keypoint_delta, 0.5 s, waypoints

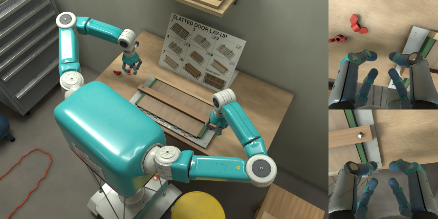R 200 1069 600, 0 100 -1, 6 -1 -100, 32, tips 0 -23 123, 22 0 123, 0 23 123, -23 0 123. L -197 1103 978, 1 100 0, 90 -1 44, 32, tips 0 23 123, 23 0 123, 0 -23 123, -23 0 123. Base. Camera 2005, -2 84 55, 100 3 0

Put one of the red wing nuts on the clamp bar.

R500500500501500495501500504t500500500i500500500m500501500r500500501 L401526558501499507498499493t500500500i500500500m500500500r500500500 B500500500
